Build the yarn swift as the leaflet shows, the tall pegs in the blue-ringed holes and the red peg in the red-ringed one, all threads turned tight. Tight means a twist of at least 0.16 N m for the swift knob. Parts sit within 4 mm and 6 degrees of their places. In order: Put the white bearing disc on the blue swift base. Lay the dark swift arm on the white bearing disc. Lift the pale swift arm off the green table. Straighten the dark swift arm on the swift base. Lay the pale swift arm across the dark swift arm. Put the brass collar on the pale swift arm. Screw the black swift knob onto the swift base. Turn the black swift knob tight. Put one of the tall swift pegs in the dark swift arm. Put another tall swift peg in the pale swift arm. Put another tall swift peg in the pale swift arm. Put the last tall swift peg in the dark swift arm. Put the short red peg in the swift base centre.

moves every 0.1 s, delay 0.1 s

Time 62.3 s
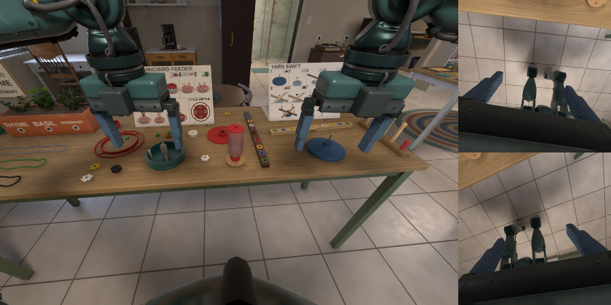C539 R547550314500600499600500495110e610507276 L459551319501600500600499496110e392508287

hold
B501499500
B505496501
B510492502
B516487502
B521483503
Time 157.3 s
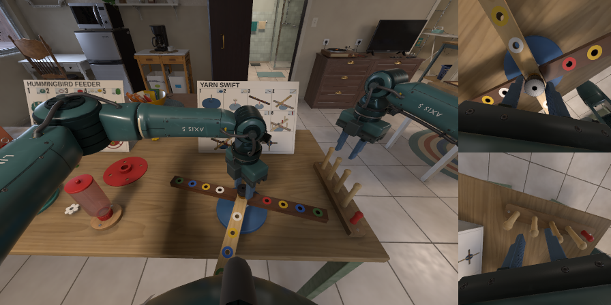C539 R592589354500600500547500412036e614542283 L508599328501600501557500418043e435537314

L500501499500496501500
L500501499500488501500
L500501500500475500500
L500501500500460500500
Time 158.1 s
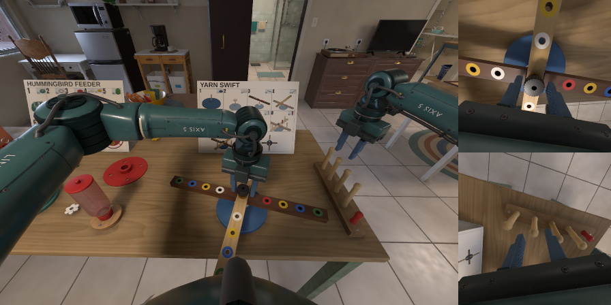C539 R592589354500600500547500412036e614542283 L508600328500600500597500477043e435537314

L500500500500446500500e501496500
L500500500500447500500
L500500500500447500500
L500500500500447501500
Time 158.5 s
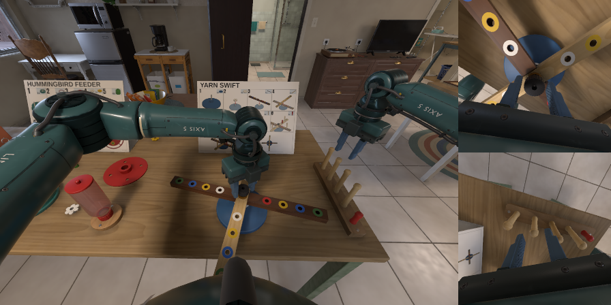C539 R592589354500600500547500412036e614542283 L509600328500600500585500553043e436536314

L500500500500446501500
L500500500501447500500
L500500500501447500500
L500500500500447500500
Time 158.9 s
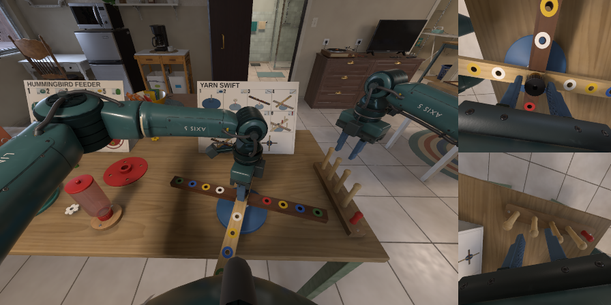C539 R592589354500600500547500412036e614542283 L509600328500600500523500597043e436535314

L500500500500447500500
L500500500500447500500e501496500
L500500500500447500500
L500500500500446501500
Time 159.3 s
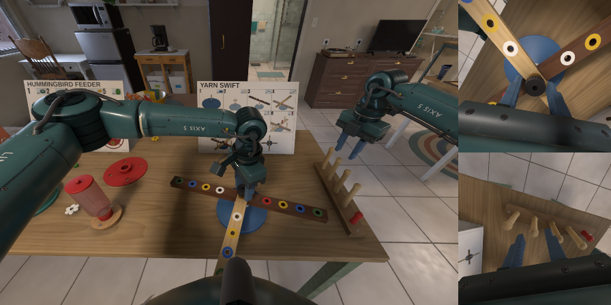C539 R592590354500600500547500412036e614542283 L509600328500600500449500586043e436535314

L500500500500446501500
L500500500500447500500
L500500500501447500500
L499500500501447501500
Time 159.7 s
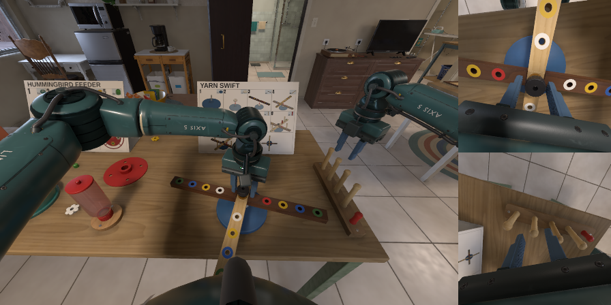C539 R592590354500600500547500412036e614542283 L509600328500600499403500525043e436534314

L500500500500447501500
L500500500500447500500e500493499
L500500500500454500500
L500499500500467500500
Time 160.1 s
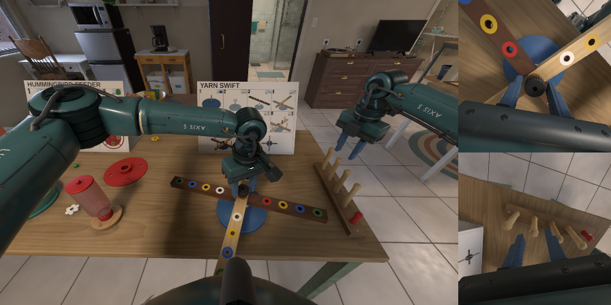C539 R592589354500600500547500412036e614542283 L508600328500600500414500449043e436532313

L500499500500481500500
L500500500500492500500
hold
hold
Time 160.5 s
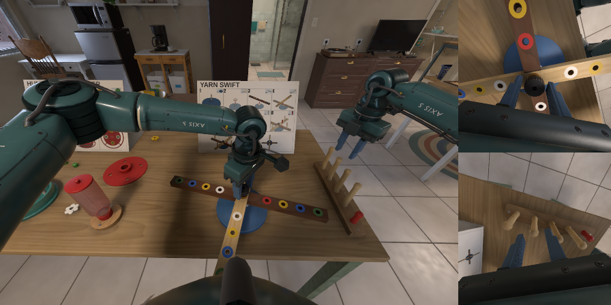C539 R592589354500600500547500412036e614542283 L508599328500600500435500424043e436530313

L500500500500500500460
L500500500500500500460
L500500500500500500460
hold
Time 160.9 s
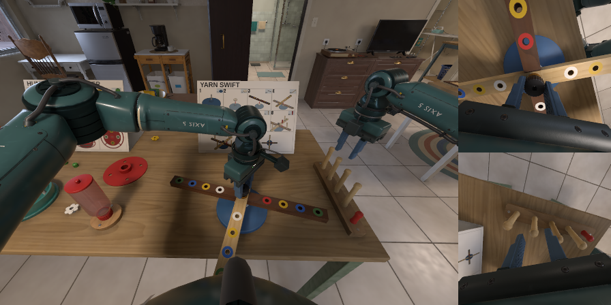C539 R592589354500600500547500412036e614542283 L509599328500600500435500424033e436530313

hold
hold
L500500500500504500500
L500500500500512500500
L500500500500526500500
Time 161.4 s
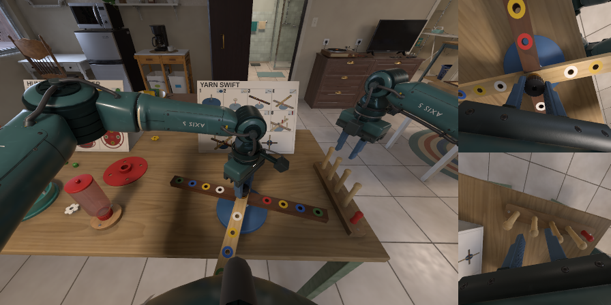C539 R592589354500600500547500412036e614542283 L509599328500600500432500427032e436530313

L500500500500541500500
L500500500500550500500
L500500500500553500500
L500500500499554500500
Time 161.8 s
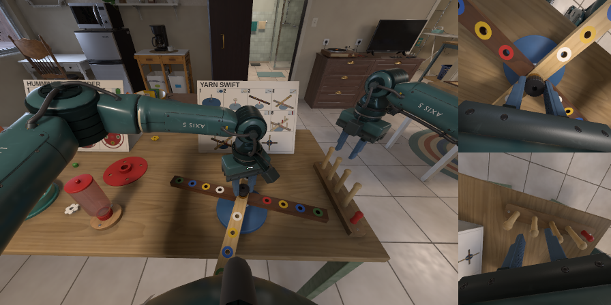C539 R592589354500600500547500412036e614542283 L508599328500600500402500478032e436532313

L500500500499554500500
L501500500500553500500
L501500500500553499500
L501500500499554499500
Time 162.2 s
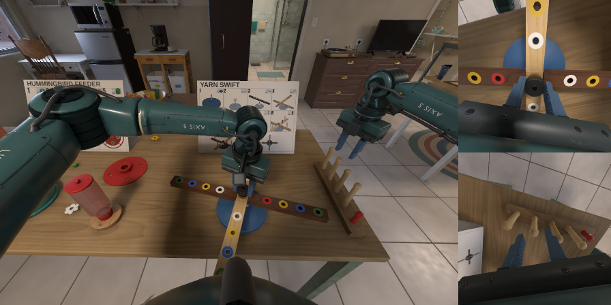C539 R592589354500600500547500412036e614542283 L508599328500600500416500554032e436533314

L501500500499554500500
L501500500499553500500e500500500
L501500500499553499500
L501500500499554499500
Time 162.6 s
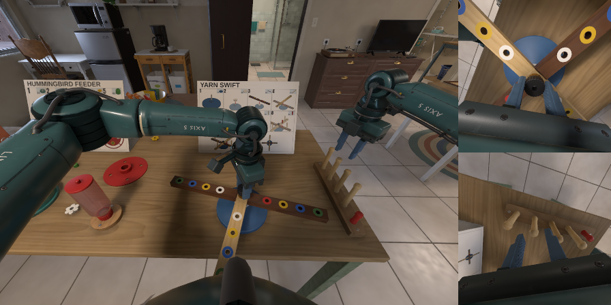C539 R592589354500600500547500412036e614542283 L508600328499600500478500598032e436535314

L501500500499554499500
L501500500499554500500
L501500500499554500500
L501500500499554500500
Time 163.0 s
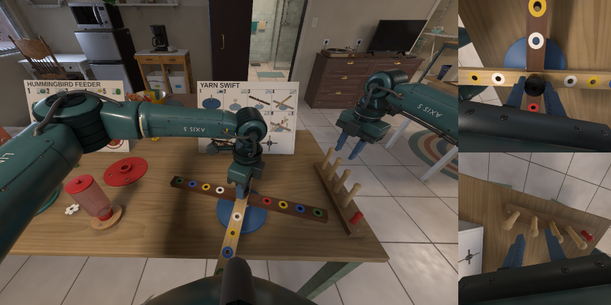C539 R592589354500600500547500412036e614542283 L508600328499600501554500584032e436536314

L501500499499554500500
L501499499499553500500
L501499499499554500500
L501499499499554500500e501498500
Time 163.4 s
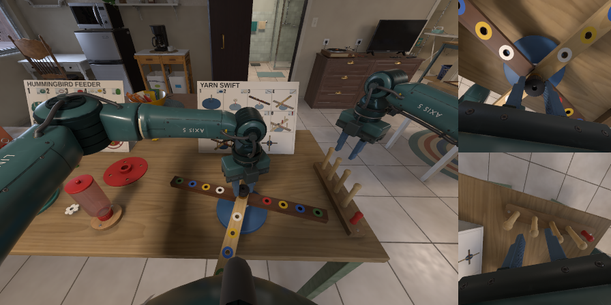C539 R592589354500600500547500412036e614542283 L508600328500600501598500522032e435537314

L501499499499553500500
L501499499499553501500
L501499499499554501500
L501499499499547500500
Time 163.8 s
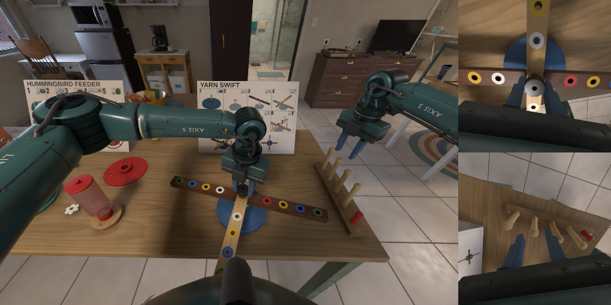C539 R592589354500600500547500412036e614542283 L508600328500600501585500447032e435536314

L500499499500534500500
L500499500500519500500
L500499500500508500500
hold
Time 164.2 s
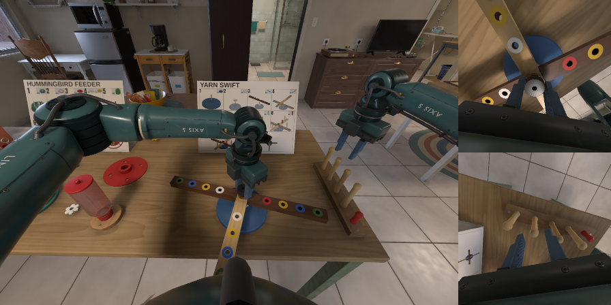C539 R592589354500600500547500412036e614542283 L508600328500600501554500416032e435537314

hold
L500499500500500500511
hold
hold
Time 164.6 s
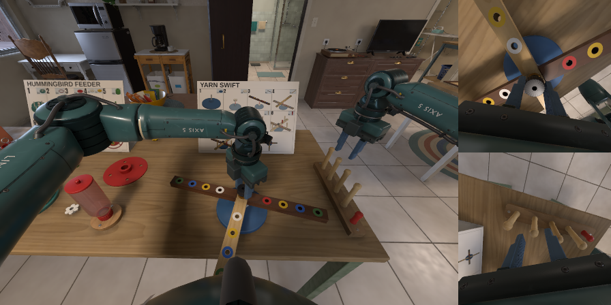C539 R592589354500600500547500412036e614542283 L508600328501600500554500416038e435537314

hold
L500501500500498500500
L500501500500492500500
L500501499500482500500
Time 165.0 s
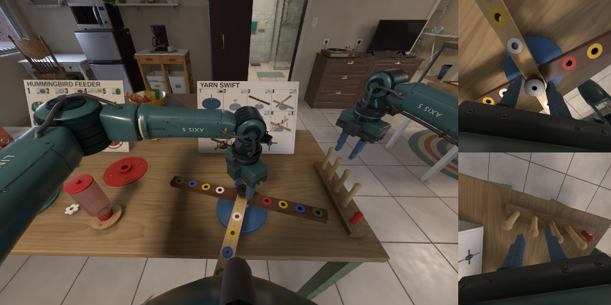C539 R592589354500600500547500412036e614542283 L508600328501600501556500417043e435537314

L500501499500467500500
L500500500500454501500
L500500500500448501500
L500500500500447500500
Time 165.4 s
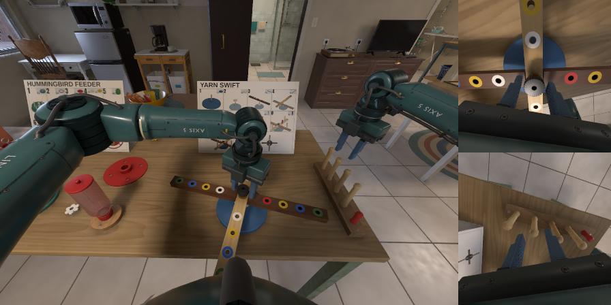C539 R592589354500600500547500412036e614542283 L509600328500600501590501457043e435537314

L500500500500447500500e501497500
L500500500500447500500
L500500500500447500500
L500500500500447500500
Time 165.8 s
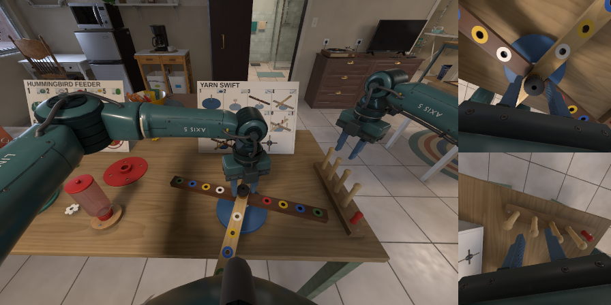C539 R592589354500600500547500412036e614542283 L509600328500600500595500532043e436536314

L499500501501447500500
L500500501501447500500
L500500500500447500500
L500500500500447500500
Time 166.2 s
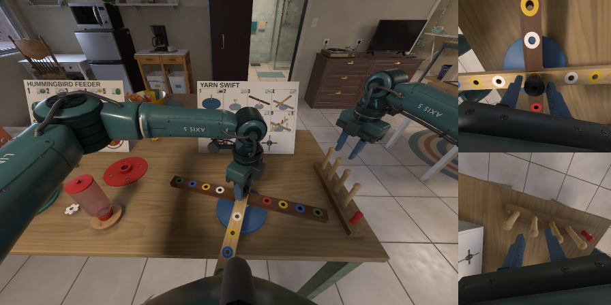C539 R592589354500600500547500412036e614542283 L508600328500600500545500589043e436536314

L500500500500447500500e502495500
L500500500500446500500
L500499500500447500500
L500500500500447501500
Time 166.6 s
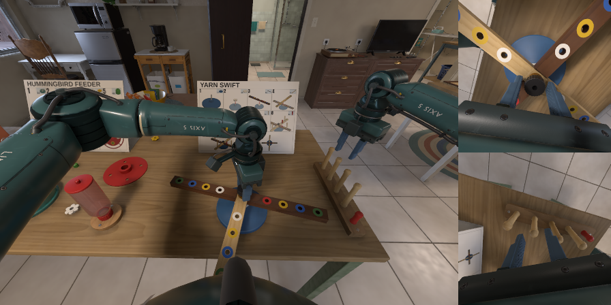C539 R592589354500600500547500412036e614542283 L509600328500600500468500595043e436534314

L500500500500447501500
L500500500500446500500
L500500500501447500500
L500500500500447500500
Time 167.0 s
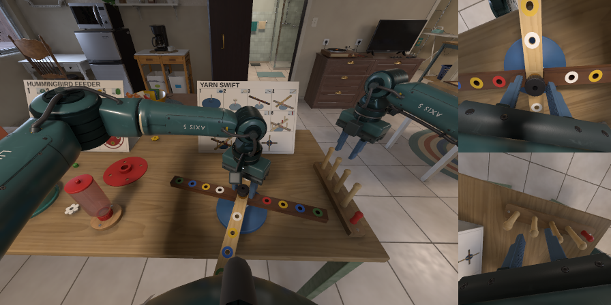C539 R592589354500600500547500412036e614542283 L508600328500600499411500545043e436534314

L500500499500447500500
L500500500500447501500
L500500500500447501500
L500500500500449500500
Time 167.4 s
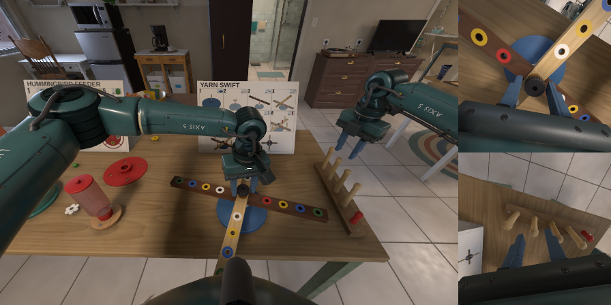C539 R592589354500600500547500412036e614542283 L509600328500600500405500470043e436533314

L500500500500460500500
L500500500500473500500
L500500500500487500500
L500500500500496500500
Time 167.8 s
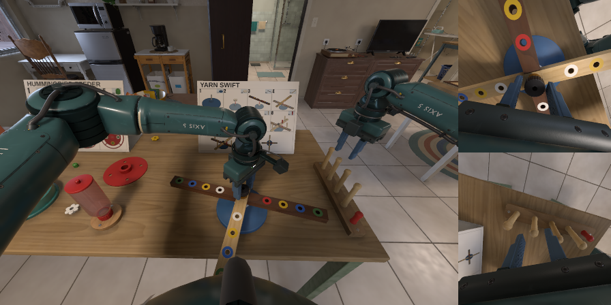C539 R592589354500600500547500412036e614542283 L509600328501600500432500427043e436532314

hold
L500500500500500500460
L500500500500500500460
L500500500500500500461
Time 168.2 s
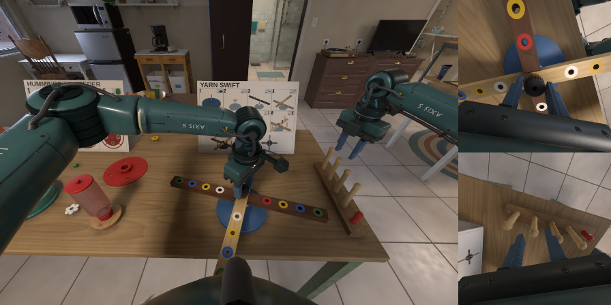C539 R592589354500600500547500412036e614542283 L509600328501600500433500426035e436532313

hold
L500500500500502500500
L500500500500508500500
L500500500500518500500
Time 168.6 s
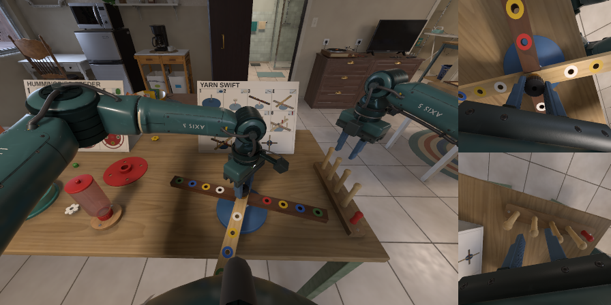C539 R592589354500600500547500412036e614542283 L509600328501600500431500427032e436532313

L500500500500534500500
L500500500500547500500e501499500
L500500500500553500500
L500500500500555500500
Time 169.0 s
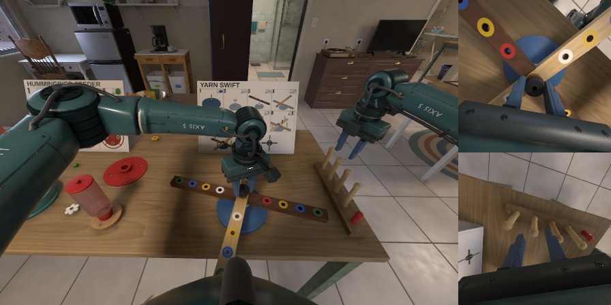C539 R592589354500600500547500412036e614542283 L508600328500600500404500473032e436533314

L500500500500555500500
L501500500500555500500
L501500500499555500500
L501500500499555500500
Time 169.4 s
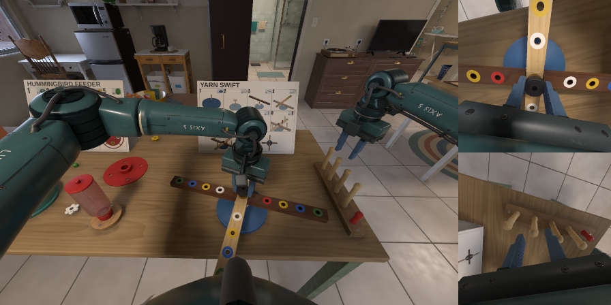C539 R592589354500600500547500412036e614542283 L508600328500600500414500551032e436534314

L501500500499555499500
L501500500499555499500
L501500500499555499500
L501500500499555499500
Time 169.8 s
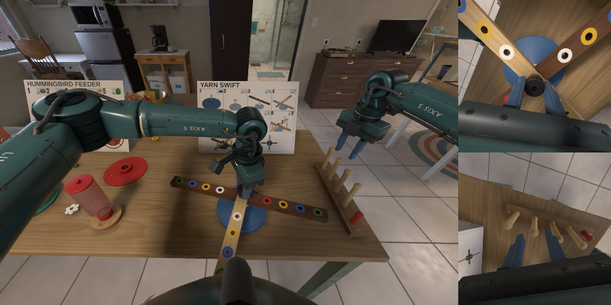C539 R592589354500600500547500412036e614542283 L508600328499600500477500597032e436535314

L501500500499555500500e501499500
L501500500499555500500
L501500500499555500500
L501500499499555500500
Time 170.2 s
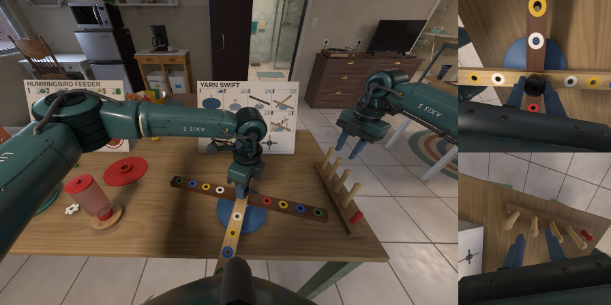C539 R592589354500600500547500412036e614542283 L508600328499600501554499584032e436535314

L501500499499555500500
L501499499499555500500
L501499499499555500500
L501499499499555500500
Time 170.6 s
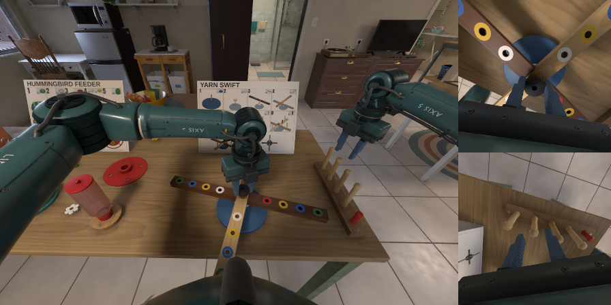C539 R592589354500600500547500412036e614542283 L508600328500600501598500520032e435536314

L501499499499555501500
L501499499499553501500
L501499499499541500500
L500499499500528500500e501496500
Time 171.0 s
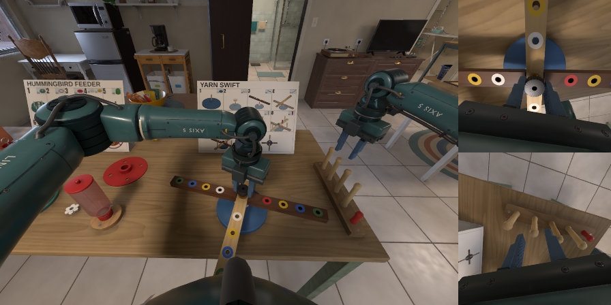C539 R592589354500600500547500412036e614542283 L508600328500600500581500442032e435538314

L500499499500522500500
L500499499500521500500
L500499499500520500500
L500499499500519500500
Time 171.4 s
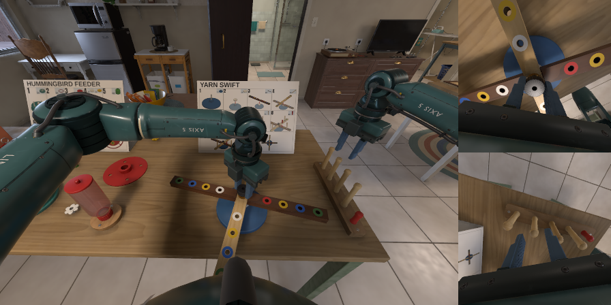C539 R592589354500600500547500412036e614542283 L508600328500600501563500423032e435536314

L500499499500513500500
L501499500
hold
hold
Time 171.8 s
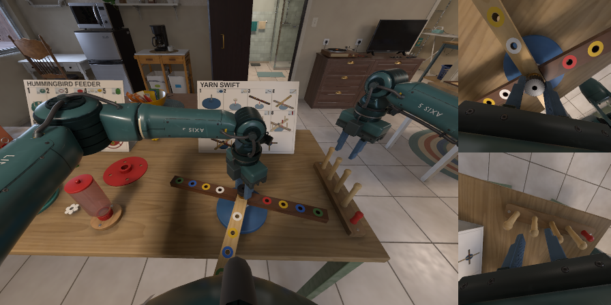C539 R592589354500600500547500412036e614542283 L508600328500600500552500415033e435537314

R497508500
R495517500
R496523500
R498524500
